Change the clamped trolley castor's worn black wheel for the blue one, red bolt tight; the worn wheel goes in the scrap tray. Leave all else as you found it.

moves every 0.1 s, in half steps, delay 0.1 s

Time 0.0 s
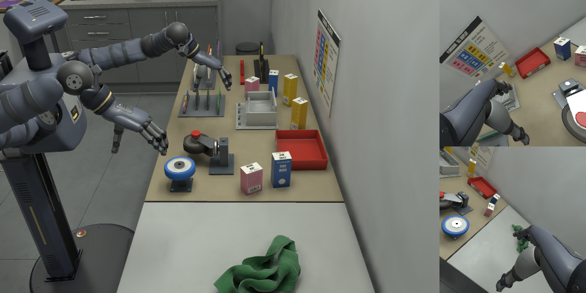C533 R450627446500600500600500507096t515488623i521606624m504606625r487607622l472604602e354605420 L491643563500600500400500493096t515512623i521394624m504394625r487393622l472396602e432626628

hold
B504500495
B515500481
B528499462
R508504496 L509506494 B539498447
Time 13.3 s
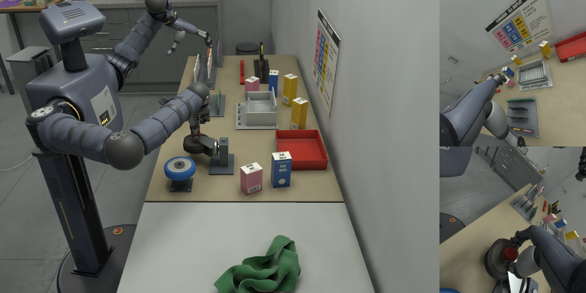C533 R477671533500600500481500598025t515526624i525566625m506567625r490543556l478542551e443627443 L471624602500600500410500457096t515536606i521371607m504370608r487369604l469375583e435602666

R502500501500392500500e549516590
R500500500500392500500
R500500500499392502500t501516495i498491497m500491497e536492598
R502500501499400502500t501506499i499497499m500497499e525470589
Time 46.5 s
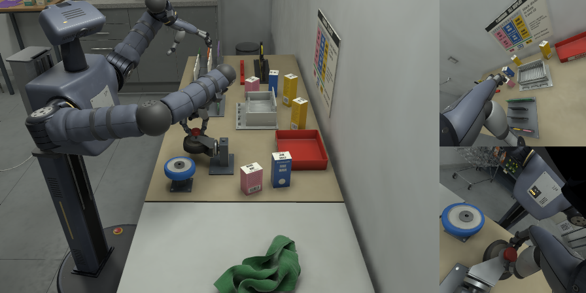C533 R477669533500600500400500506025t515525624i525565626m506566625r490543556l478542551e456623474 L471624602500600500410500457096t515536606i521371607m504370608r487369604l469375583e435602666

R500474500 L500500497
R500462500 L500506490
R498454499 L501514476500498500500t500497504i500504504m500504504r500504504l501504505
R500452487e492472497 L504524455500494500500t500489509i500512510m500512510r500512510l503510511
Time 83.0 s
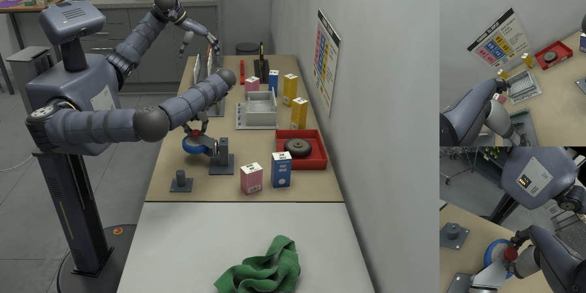C533 R477670533500600500407500538026t514527624i524567625m506568625r490540561l479540555e455624468 L480624594500600499401500484096t515519619i521387620m504387622r487387618l472390598e439603665

R500500500500606500500
R500500500500608500500r500501497l500501498e450474414
R500500500501608498500
R500500500501604498500e445444443
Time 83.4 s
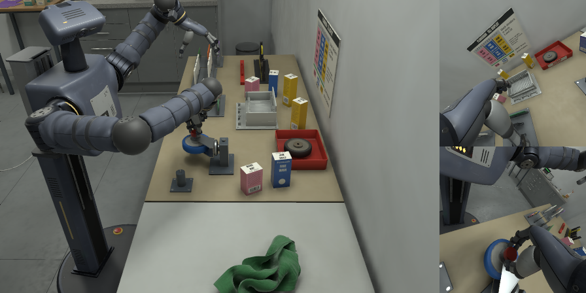C533 R477670533500600499464501593026t514527624i524567625m506568625r490541558l479541553e446621450 L480624594500600499401500484096t515519619i521387620m504387622r487387618l472390598e439603665

R502500501500594500500i498491497r499501498l500501498
R502500501500586500500e454414490
R502500501501578498500
R503498500501568498500
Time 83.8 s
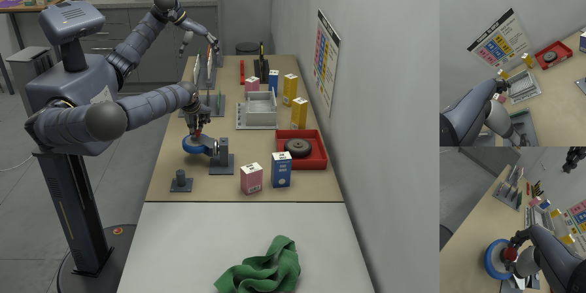C533 R477670533500600500539500592026t515527624i524567625m506568625r490542556l478542551e433601443 L480624594500600499401500484096t515519619i521387620m504387622r487387618l472390598e439603665

R502498501500562500500e465394559
R502500501500562500500
R503500500500560500500
R503500500499558502500e482452559
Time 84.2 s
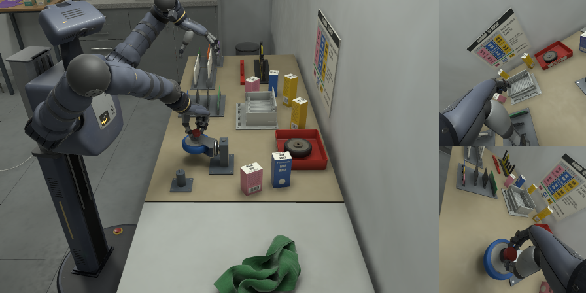C533 R477670533501600500572500569026t515527624i524567625m506568625r490542556l478542551e427583454 L480624594500600500401500484096t515519619i521387620m504387622r487387618l472390598e439603665

R503500500502558501500e506494522
R502500497502566501500e519508515
R501500498500584500500e536520525
R503500500498602499500e553536536
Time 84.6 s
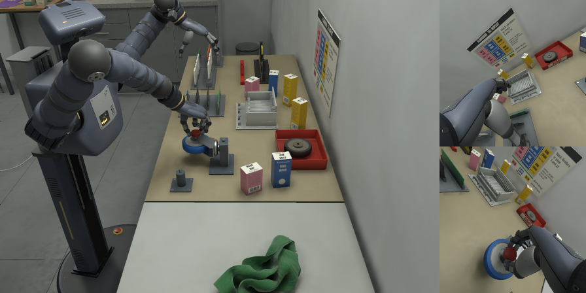C533 R477670533500600500596500528026t516527624i524567625m506567625r490542556l478542551e426578462 L480624594500600500401500484096t515519619i521387620m504387622r487387618l472390598e439603665

R503500500500608500500
R501500498502608501500
R501500498499608502500
R501500498499606502500t501514497i499494499m500495498r500501500e543534566
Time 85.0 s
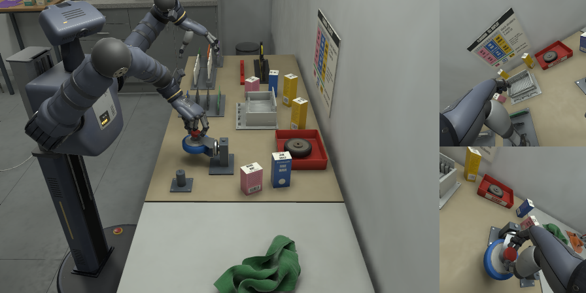C533 R477670533500600500581500441026t515526624i524567624m506567625r490542556l478542551e436581481 L480624594500600499401500484096t515519619i521387620m504387622r487387618l472390598e439603665

R501500498500596500500t500503500i500499500m500499500r500501500e561570532
R501500498500576503500t501499500i500501500m500501500r500499500e554574511
R500500497500542503500t501498500i500503500m500502500r500499500
Rt502498500i500504500m500504500
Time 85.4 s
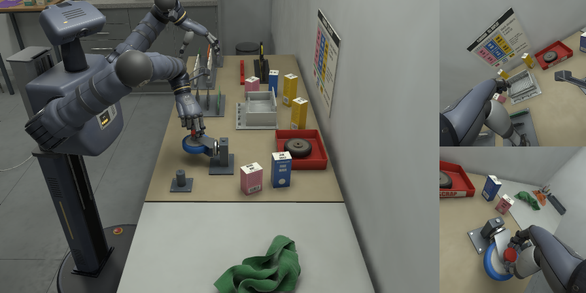C533 R477670533500600500540500408029t514523625i524567625m506568625r490542556l478542551e445592485 L480624594500600500401500484096t515519619i521387620m504387622r487387618l472390598e439603665

R497500500500502500500t501496500i500506500m500506500r500500501l500500501
Rt501494499i500505500m500506500r500498503l500498503
Rt500495499i500504500r500499505l501497504
Rt500498500i500503500l500499504
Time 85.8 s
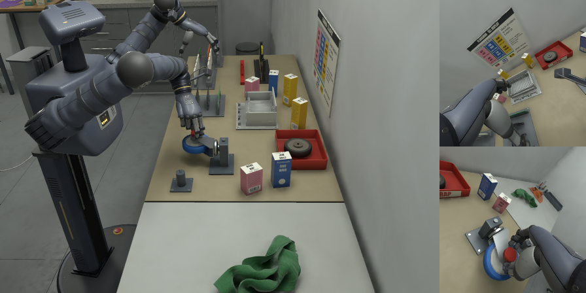C533 R477670533500600500537500407041t515518624i524574625m506574625r490540558l478541552e446593486 L480624594500600499401500484096t515519619i521387620m504387622r487387618l472390598e439603665

R500500500500490500500m501501500r500502505l500500503e507512488
R500500500500458500500i500501501r500501504l500500502e504512465
R500500500500426500500l501500502
R498500499500406500500r500500502e491508423
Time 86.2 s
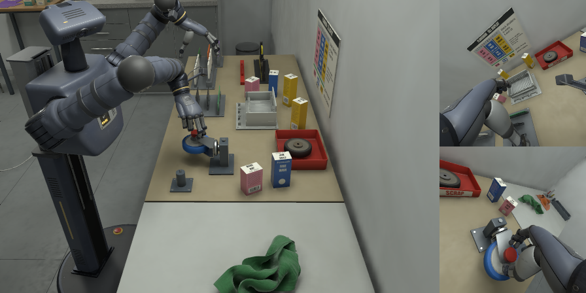C533 R477670533500600500564500423044t515517624i524576626m507576625r490541564l478540557e446595479 L480624594500600499401500484096t515519619i521387620m504387622r487387618l472390598e439603665

R498500499502396501500l500500502
R498500499502394501500r500499501l500500502
R500500500501394498500r500499501e470522397
R500500500501394498500
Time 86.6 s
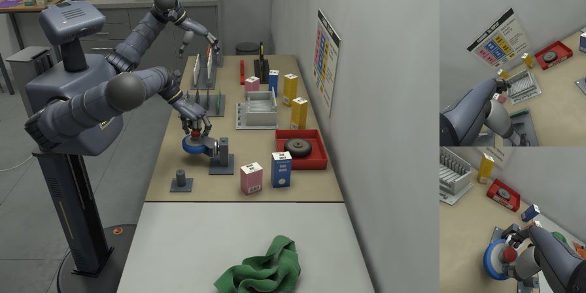C533 R477670533499600500598501482043t515517624i524576626m507576625r490541565l478540559e444598463 L480624594500600499401500484096t515519619i521387620m504387622r487387618l472390598e439603665

R498500499500396500500l501499501
R500500497500406500500e470540427
R501500498502414501500
R502500501502418501500
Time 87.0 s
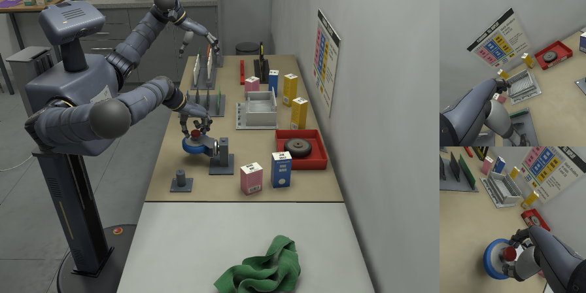C533 R477670533500600499584500555043t515517624i524576626m507576625r490540566l479539560e437606444 L480624594500600499401500484096t515519619i521387620m504387622r487387618l472390598e439603665

R502498501503422500500
R502500501500424500500e512566484
R501500498500420500500e528604499
R501502498500414500500e535614514
